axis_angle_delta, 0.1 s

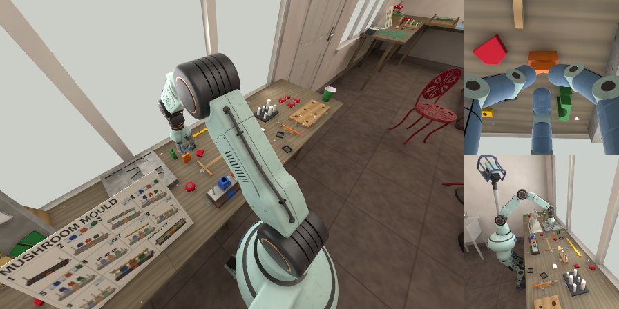R 557 -55 130, 0 -1 -100, 51 86 0, 14, tips 0 -15 147, 13 8 147, -13 8 147. Base. Camera 24 155 725, 44 -45 -78, -72 -70 0

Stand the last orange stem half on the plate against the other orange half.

position: 2.2 0.2 -0.2; rotation: 0.60 -0.56 0.57 0.6; gripper: 1.4; thumb: 0.0 -0.1 0.0; index: 0.0 0.0 0.0; middle: 0.0 0.0 0.0
base: 0.0 0.0 0.0
